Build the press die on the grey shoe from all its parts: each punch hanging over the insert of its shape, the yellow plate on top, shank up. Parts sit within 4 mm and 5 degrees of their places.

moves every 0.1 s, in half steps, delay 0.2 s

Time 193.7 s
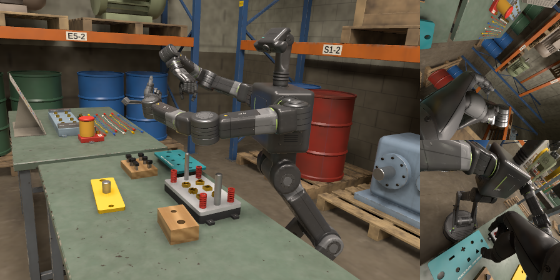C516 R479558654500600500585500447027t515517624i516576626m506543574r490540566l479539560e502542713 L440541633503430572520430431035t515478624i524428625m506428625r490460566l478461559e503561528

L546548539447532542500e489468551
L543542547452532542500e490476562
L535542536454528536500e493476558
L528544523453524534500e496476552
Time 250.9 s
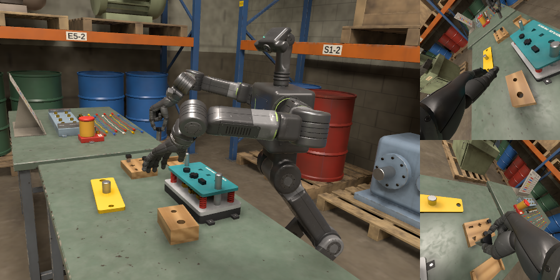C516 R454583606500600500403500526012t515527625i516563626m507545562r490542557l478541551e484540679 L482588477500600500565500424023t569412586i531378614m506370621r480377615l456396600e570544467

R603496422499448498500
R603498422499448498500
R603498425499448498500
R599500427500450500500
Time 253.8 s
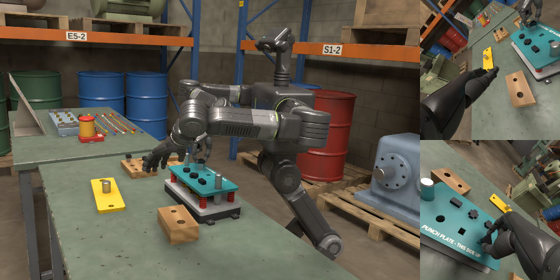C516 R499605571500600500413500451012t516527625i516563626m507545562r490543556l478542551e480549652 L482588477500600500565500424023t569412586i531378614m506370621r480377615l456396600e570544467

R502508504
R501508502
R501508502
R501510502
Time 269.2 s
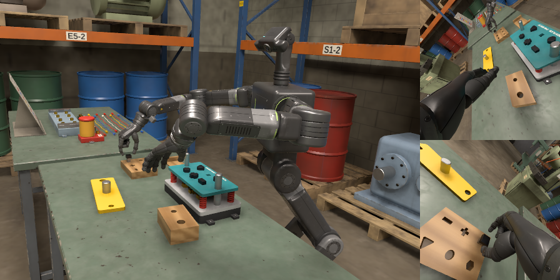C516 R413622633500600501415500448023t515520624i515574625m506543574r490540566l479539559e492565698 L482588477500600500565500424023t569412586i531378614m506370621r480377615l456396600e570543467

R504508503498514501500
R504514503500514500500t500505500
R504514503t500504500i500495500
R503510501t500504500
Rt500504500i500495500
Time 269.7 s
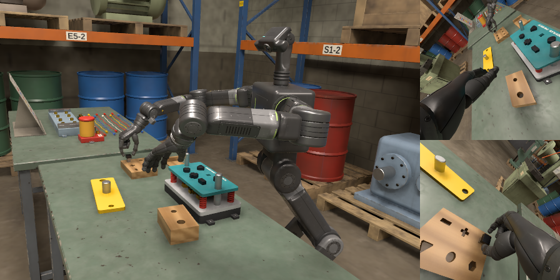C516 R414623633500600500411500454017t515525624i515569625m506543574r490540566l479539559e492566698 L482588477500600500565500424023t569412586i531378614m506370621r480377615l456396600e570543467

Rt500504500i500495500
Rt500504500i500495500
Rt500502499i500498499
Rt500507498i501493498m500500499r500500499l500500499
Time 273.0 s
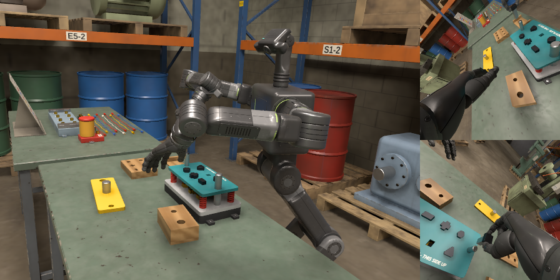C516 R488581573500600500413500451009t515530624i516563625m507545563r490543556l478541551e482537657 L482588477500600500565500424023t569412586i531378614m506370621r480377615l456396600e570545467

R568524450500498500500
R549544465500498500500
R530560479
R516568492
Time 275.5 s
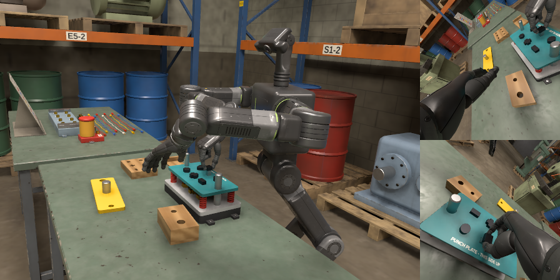C516 R507607557500600500414500450009t515530624i516563625m507545563r490543556l478541551e483554636 L482588477500600500565500424023t569412586i531378614m506370621r480377615l456396600e570544467

R501510502
R501510502e503516494
R501508502e503520496
R501508502e503518496
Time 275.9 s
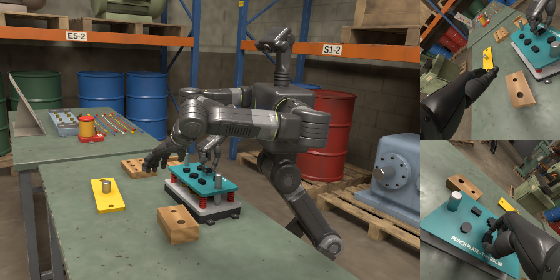C516 R507610557500600500414500450009t515530624i516563625m507545563r490543556l478541551e483557636 L482588477500600500565500424023t569412586i531378614m506370621r480377615l456396600e570544467

R501508502e503514496
R502508504e503514496
R501504502
hold
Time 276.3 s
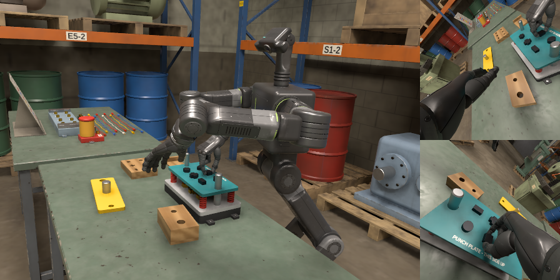C516 R507612557500600500414500450009t515530624i515563625m507545563r490543556l478541551e484560636 L482588477500600500565500424023t569412586i531378614m506370621r480377615l456396600e570544467

hold
R501498502t502512497i502488496
Rt501506499i501494499
Rt500499500i500501500
R502492504
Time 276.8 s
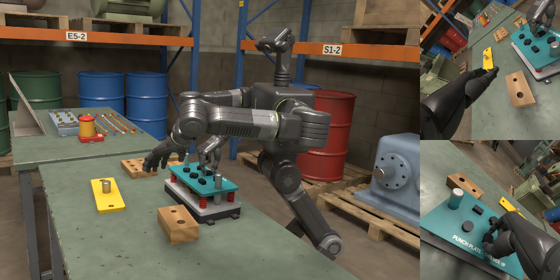C516 R507612557500600500414500450009t515530624i515563625m507545563r490543556l478541551e484561636 L482587477500600500565500424023t569412586i531378614m506370621r480377615l456396600e570544467

R502470504t500499500i500502500
R501444502t500498500i500502500
R501424502t500496500i500504500m500500501r500499501l500500501e501442493
R501418502t500495500i500506500m500499506r500498504e503410496
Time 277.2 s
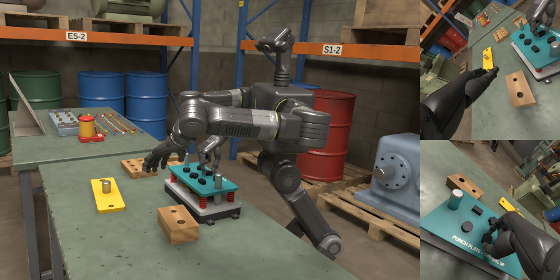C516 R507608557500600500414500450011t516528624i515564625m507545563r490543556l478541551e483557636 L482588477500600500565500424023t569412586i531378614m506370621r480377615l456396600e570544467

R502424504m500498507r500499503l500498505e506400499 Le500502500
R502442504m500499507r500499506l500499503e510420502
R502468504m500500506l501497504e507456501
Rr500500502l501498503
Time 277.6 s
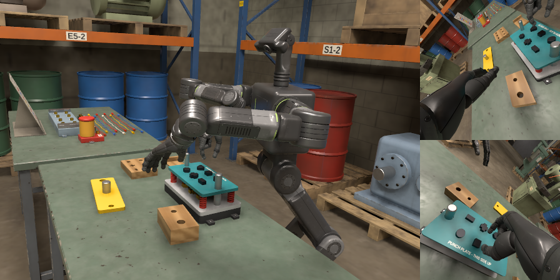C516 R507594557500600500414500450018t515523624i515570625m507543568r490541559l478541553e484543636 L482588477500600500565500424023t569412586i531378614m506370621r480377615l456396600e570544467

R501498502r500500502l501499503
Rr500500502
B500500501
Rm499500501r500500502l500500501 B500500509
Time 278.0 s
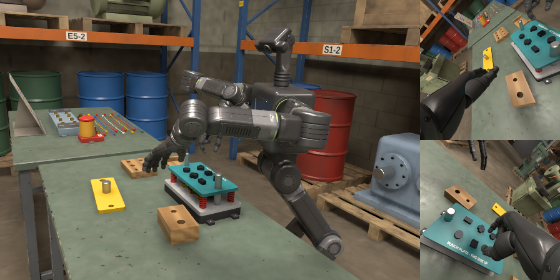C516 R507590557500600500414500450019t515523624i516571626m507543573r490541563l479538558e485537637 L482588477500600500565500424023t569412586i531378614m506370621r480377615l456396600e570544467

B499500525
Rr500499501 B498499542
Rl500501501 B498499555
B498500562
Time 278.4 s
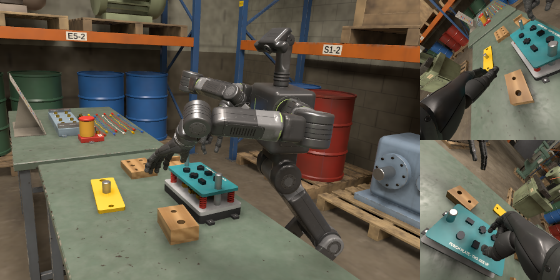C516 R509590555500600500415500447019t515523624i516571626m506543574r490541565l479538559e484537634 L486588474500600500567500426023t569412586i531378614m506370621r480377615l456396600e575544467

B498500566
B497499563
B498499554
B498499543
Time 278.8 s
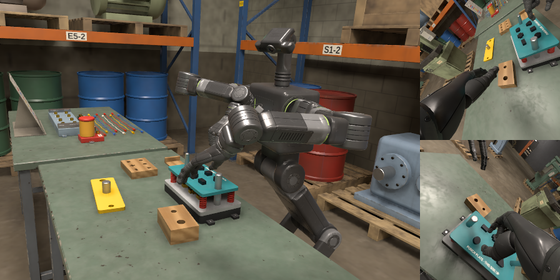C516 R520590544500600500426500432019t515523624i516571626m506543574r490540566l479539560e481537617 L512587461500600500579500439023t569412586i531378614m506370621r480377615l456396600e600544470

B499500527
hold
hold
hold
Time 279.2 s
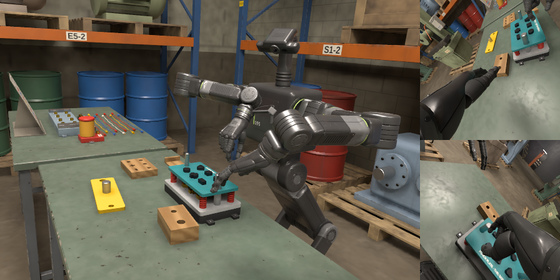C516 R529590538500600500436500423019t515523624i516571626m506543574r490540566l479539560e480537604 L533587454500600500587500450023t569412586i531378614m506370621r480377615l456396600e619544475

hold
hold
hold
Rt500498501i500503501m500500502
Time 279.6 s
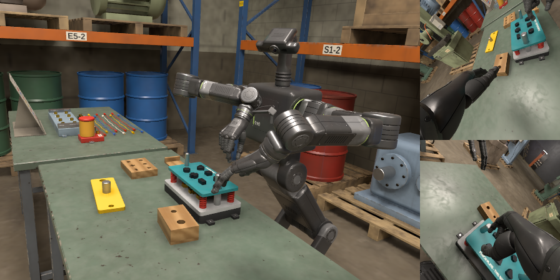C516 R529590538500600500436500423019t515523624i516571626m506543574r490540566l479539560e480537605 L532588454500600500587500450023t569412586i531378614m506370621r480377615l456396600e618544475

Rt499490502i501513502m500502516
Rt499477501i502524501m499514536
Rt500471498i506528498m498546546
Rt501475497i506521497m501559533
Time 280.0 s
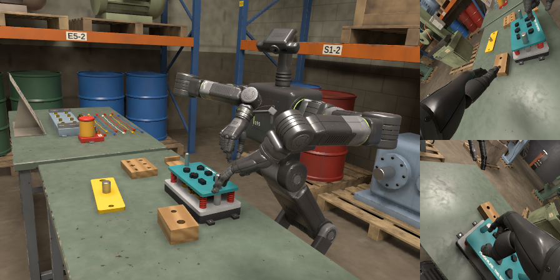C516 R529590538500600500436500423029t515517626i516580627m506543584r490540566l479539560e480537605 L532588454500600500587500450023t569412586i531378614m506370621r480377615l456396600e618544475

Ri506511497m502543513
Rm502524501
hold
Ri500501500
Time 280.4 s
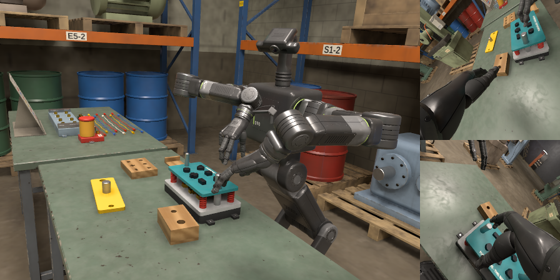C516 R529590538500600500436500423096t515489623i522604625m506597625r490540566l479539560e480537605 L532588454500600500587500450023t569412586i531378614m506370621r480377615l456396600e618544475

hold
hold
R470504507500504500500t499508501i500492501m500496500
R434512513500508500500t499514501i500488501m500490500
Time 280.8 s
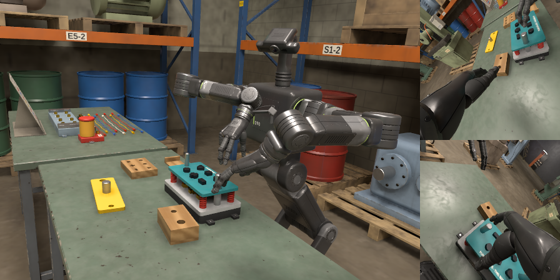C516 R529590538500600500436500423096t516488623i524606624m506606625r490540566l479539560e480537605 L532588454500600500587500450023t569412586i531378614m506370621r480377615l456396600e618544475

R403520518500510500500t500516501i500488500m500488500
R389522521500512500500t500513500i500488500m500488500
R383522522500514500500t500513500i500488500m500488500
R384522521500514500500t500507500i500487500m500488500
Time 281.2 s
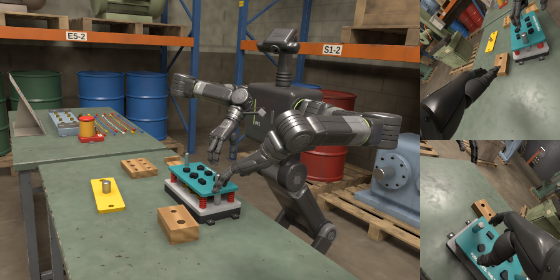C516 R514593540500600500432500427076t515503624i523593625m506595625r490540566l479539560e473540617 L532588454500600500587500450023t569412586i531378614m506370621r480377615l456396600e618544475

R383524519498512501500t500507500i500495500m500488500
R386524520498512501500t500505500i500495500m500495500
R384522521500514500500t500504500m500495500
R383524522500514500500t500501500i500499500m500499500
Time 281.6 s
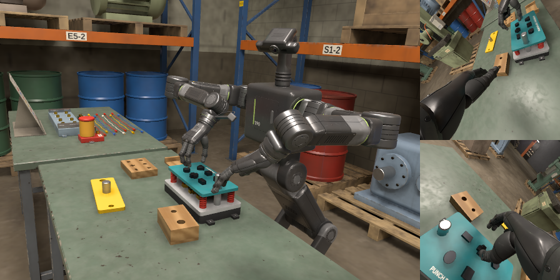C516 R492598544500600500426500433054t515512624i523580625m506582625r490540566l479539560e468543628 L532588454500600500587500450023t569412586i531378614m506370621r480377615l456396600e619544475

R383524522498514501500t500505500i500497500m500496500r500500499l500500499
R383522522498514501500t500501500i500499500m500499500r499500500
R384522521499512503500t500506500i500496500m500497500r500500499
R383522519501512502500t500499500i500501500m500501500r500500501
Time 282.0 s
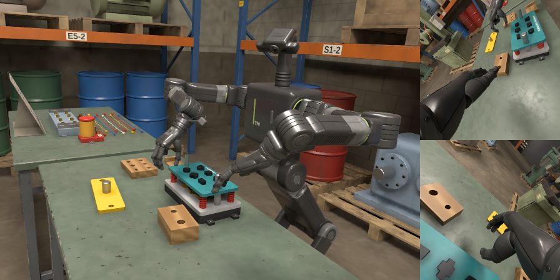C516 R464604548501600500419501442045t515517624i523577625m506577625r490540565l478539559e465548641 L532588454500600500587500450023t569412586i531378614m506370621r480377615l456396600e619544475

R383522519500514500500t500498500i500501500m500501500l501500500
R384522521498514501500m500501500
R385524523498514501500
R387524522498514501500
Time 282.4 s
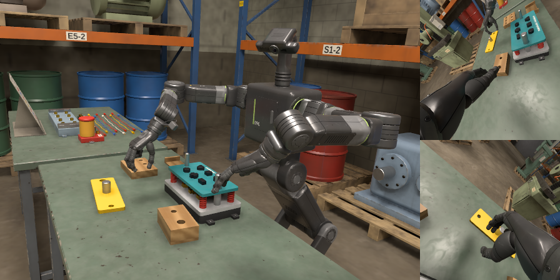C516 R439609552501600501414501450045t515517624i524577625m506578625r490540566l479539559e465552644 L532588454500600500587500450023t569412586i531378614m506370621r480377615l456396600e619544475

R394530518499512503500
R408536515499510503500
R446544509
R478546505
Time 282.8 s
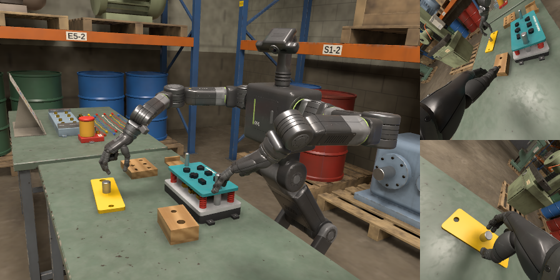C516 R418615556501600500410501457046t515516624i524577625m506577625r490540566l479539559e465555641 L532588454500600500587500450023t569412586i531378614m506370621r480377615l456396600e619544475

R498530501
R503510501498502501500
R503498501
hold
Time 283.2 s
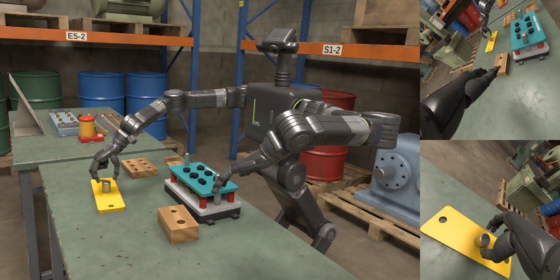C516 R410624557500600500409500459046t515516624i524577625m506577625r490540566l479539559e466560638 L532588454500600500587500450023t569412586i531378614m506370621r480377615l456396600e619544475

hold
R501498502500500500500
R501510502
R502530504
R500546504
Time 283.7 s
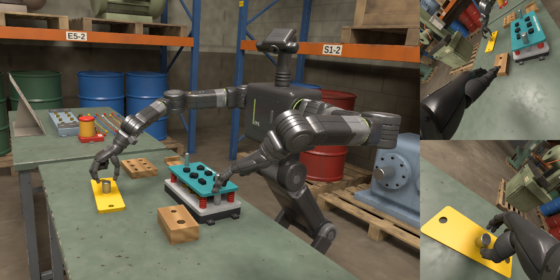C516 R410624556500600500408500460046t515516624i524577625m506577625r490540566l479539559e466561638 L532588454500600500587500450023t569412586i531378614m506370621r480377615l456396600e619544475

R499548503
R501534502
hold
hold
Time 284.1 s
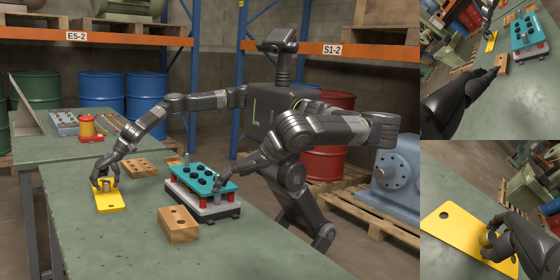C516 R410633557500600500408500460046t515516624i524577625m506577625r490540566l479539559e467565636 L532588454500600500587500450023t569412586i531378614m506370621r480377615l456396600e619544475

hold
R499498503
hold
hold
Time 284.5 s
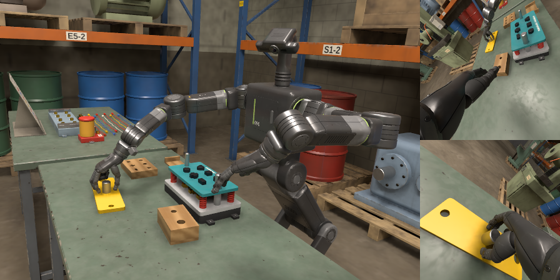C516 R410634557500600500408500460046t515516624i524577625m506577625r490540566l479539559e467566636 L532588454500600500587500450023t569412586i531378614m506370621r480377615l456396600e619544475

Rt500506500i500495500m500495500
Rt500512500i500489500m500489500
Rt500512500i500488500m500488500
R502498504t500511500i500488500m500488500
Rt500502499i500499499m500499499
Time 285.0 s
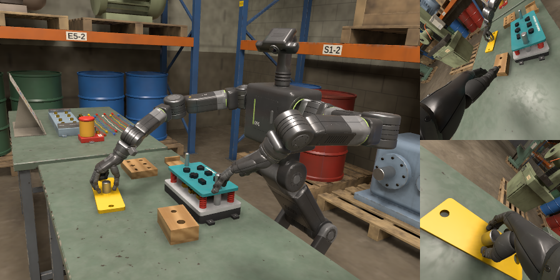C516 R410634557500600500408500460036t515521624i524573625m506573625r490540566l479539559e467566636 L532588454500600500587500450023t569412586i531378614m506370621r480377615l456396600e619544475

R501500502t501515495i499495497m500494496r500501498l500500498
Rt503528489i498489495m499488493r500500497
Rt503532487i498486496m499485494r500500497l500500497
Rt503533487i498485496m499484494r500500497
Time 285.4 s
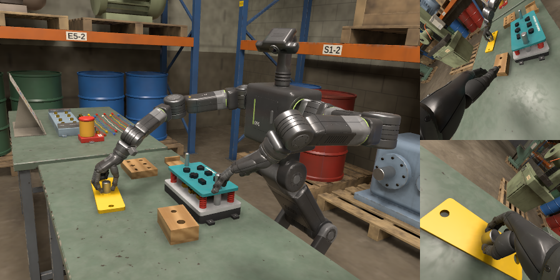C516 R410634557500600500408500460026t515526624i524567625m506568625r490540566l479539559e467566636 L532588454500600500587500450023t569412586i531378614m506370621r480377615l456396600e619544475

Rr500500497l501501498
Ri498485495r500500497l501501498
Rr500500497l500501498
hold
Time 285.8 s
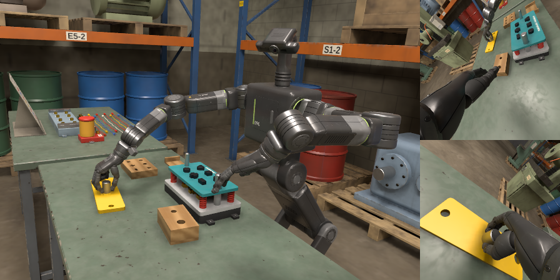C516 R410634556500600500408500460023t515528624i524565625m505567625r490540561l479540555e467566636 L532588454500600500587500450023t569412586i531378614m506370621r480377615l456396600e619544475

Rr500501497l500500498
hold
R500494504l500501498
R500492504r499501499
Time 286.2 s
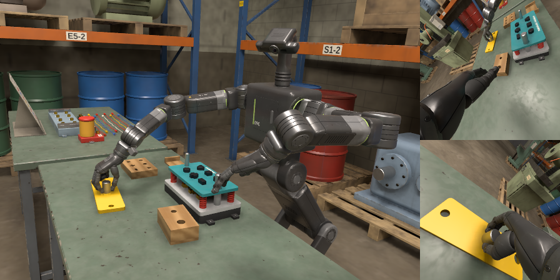C516 R410634556500600500408500460023t515528624i524565625m505567625r490541558l479541553e467566636 L532588454500600500587500450023t569412586i531378614m506370621r480377615l456396600e619544475

R499490503
R499484503501500502500
R501478502r500501499l500500499
R501468502
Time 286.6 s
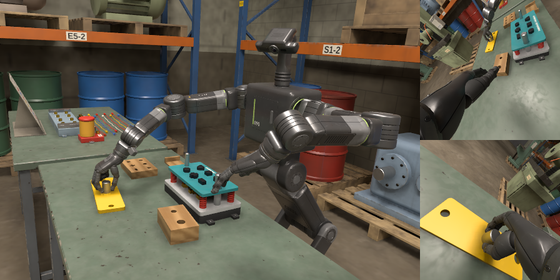C516 R410634557500600501408500460023t515528624i524565625m505567625r490542557l478542552e466565636 L532588454500600500587500450023t569412586i531378614m506370621r480377615l456396600e619544475

R503452501500502500500
R504430503500506500500
R507418501498508501500
R507418501498510501500
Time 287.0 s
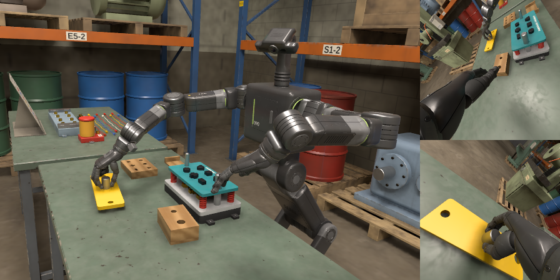C516 R410627557500600501408500461023t515528624i524565625m505567625r490542556l478542551e466561637 L532588454500600500587500450023t569412586i531378614m506370621r480377615l456396600e619544475

R512422501500512500500
R515422503500514500500
R522426502500518500500
R526430502500522500500m500483492r500501500
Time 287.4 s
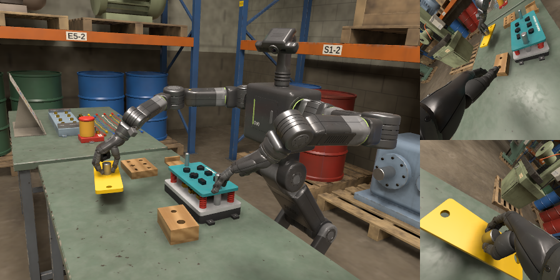C516 R412612556500600500405500469023t515528624i524565625m505567625r490542556l478542551e465554638 L532588454500600500587500450023t569412586i531378614m506370621r480377615l456396600e619544475

R532434501500524500500
R535438502500528500500
R535448502500530500500
R535454502500530500500
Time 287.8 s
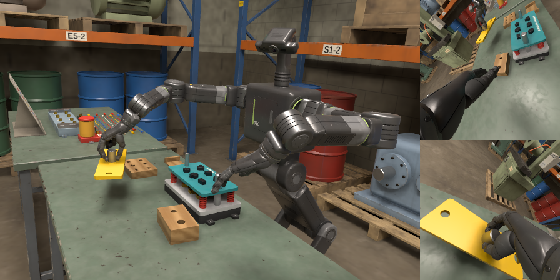C516 R417601556500600500401500484023t515528624i524565625m505567625r490543556l478542551e465548638 L532588454500600500587500450023t569412586i531378614m506370621r480377615l456396600e619544475

R535462502500532500500
R535464502500532500500
R537468501500532500500
R535470502500534500500
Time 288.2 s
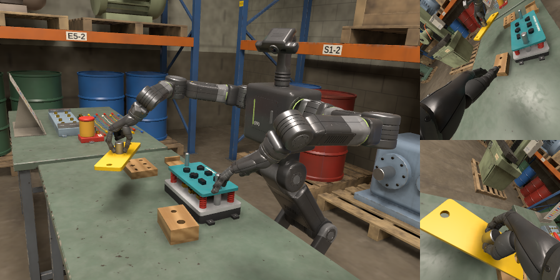C516 R426593556500600500400500510023t515528624i524565625m505567625r490543556l478542551e467543632 L532588454500600500587500450023t569412586i531378614m506370621r480377615l456396600e619544475

R537476501502532499500
R536478503502532499500
R536480503500534500500
R535480502500534500500
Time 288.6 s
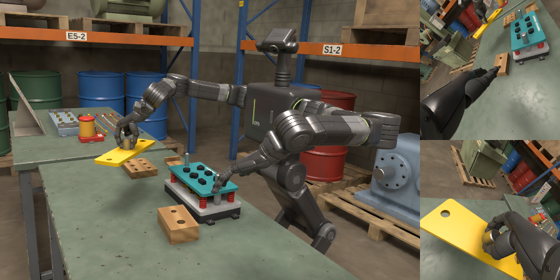C516 R432589556500600500405500530023t515528624i524565625m505567625r490543556l478542551e468541628 L532588454500600500587500450023t569412586i531378614m506370621r480377615l456396600e619544475

R535482502500532500500e514488467
R536482503500532500500e516480466
R536484503500534500500e519476467
R536486503502534499500e521478466
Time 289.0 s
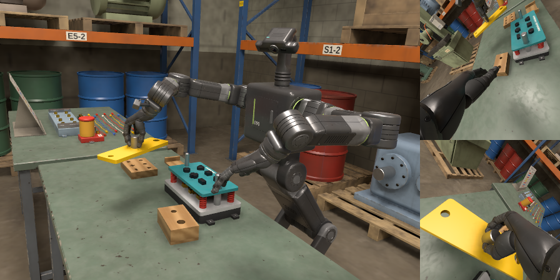C516 R440587555500600500417500555023t515528624i524565625m505567625r490543556l478542551e472538621 L532588454500600500587500450023t569412586i531378614m506370621r480377615l456396600e619544475

R535486502500534500500e521478466
R535488502500532500500e521476468
R536490503500532500500e522476473
R536490503500532500500e521480468
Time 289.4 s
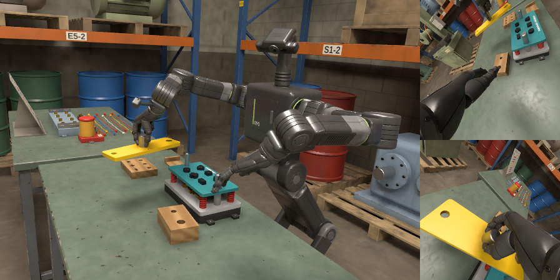C516 R447586555500600500433500574023t515528624i524565625m505567625r490543556l478542551e475534615 L532588454500600500587500450023t569412586i531378614m506370621r480377615l456396600e619544475

R536490503500534500500e521484475
R536490503500534500500e522484473
R535488502500532500500e523482474
R533490503500532500500e523482474
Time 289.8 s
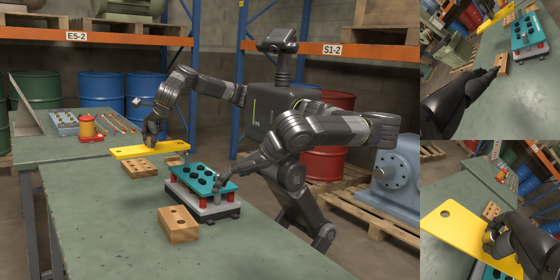C516 R454586555500600500450500587023t515528624i524565625m505567625r490543556l478542551e478531611 L532588454500600500587500450023t569412586i531378614m506370621r480377615l456396600e619544475

R536492503499534498500e523482474
R536492503499532498500e521484480
R536492503500532500500e519488481
R536490503500534500500e519488481
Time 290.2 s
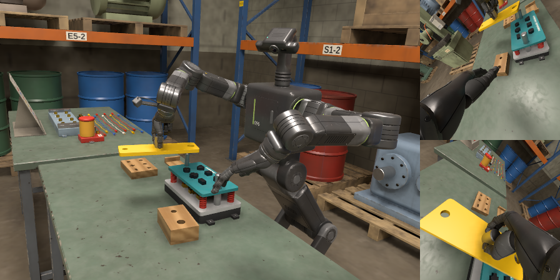C516 R462586555500600500475500597023t515528624i524565625m505567625r490543556l478542551e483527606 L532588454500600500587500450023t569412586i531378614m506370621r480377615l456396600e619544475

R536490503500534500500e517490482
R533492503500532500500e516492483
R535490502500532500500e513494486
R536490503499532498500e508496489
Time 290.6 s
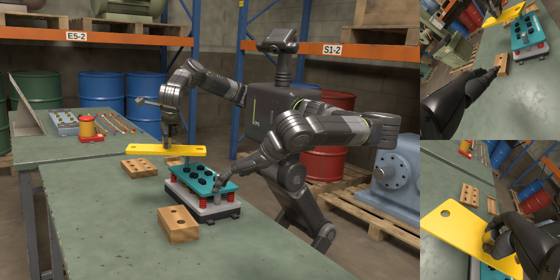C516 R469586554499600500499500600023t515528624i524565625m505567625r490543556l478542551e486524603 L532588454500600500587500450023t569412586i531378614m506370621r480377615l456396600e619544475

R536492503499532498500e503500494
R536492503500532500500
R536492503500534500500
R536492503500534500500e490514503
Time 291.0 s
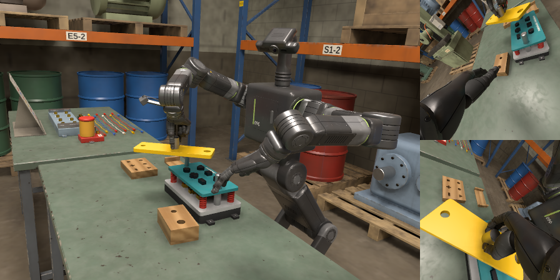C516 R476586554500600500523500597023t515528624i524565625m505567625r490543556l478542551e487524602 L532588454500600500587500450023t569412586i531378614m506370621r480377615l456396600e619544475

R534492504499532498500e482522509
R536492503499532498500e482522509
R536490503500534500500e487514509
R536490503500534500500
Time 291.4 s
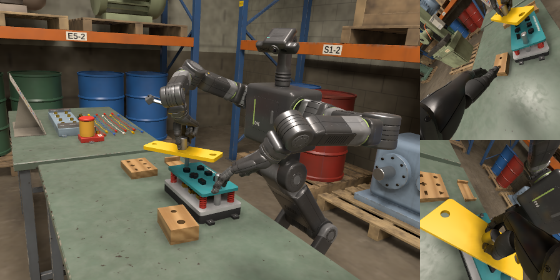C516 R483586554500600500546500589023t515528624i524565625m505567625r490543556l478542551e484527605 L532588454500600500587500450023t569412586i531378614m506370621r480377615l456396600e619544475

R536492503499532498500
R535492502499532498500
R535490502500532500500
R535490502500530500500
